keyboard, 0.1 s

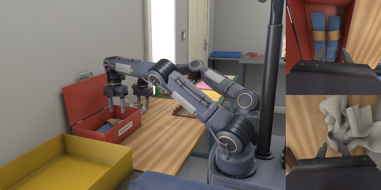R -16 524 1545, 0 100 -1, -89 0 46, 43. L -140 424 1213, 3 100 -2, 89 -3 -46, 54. Camera 560, -1 28 96, 100 4 0

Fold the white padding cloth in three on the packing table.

R> f5
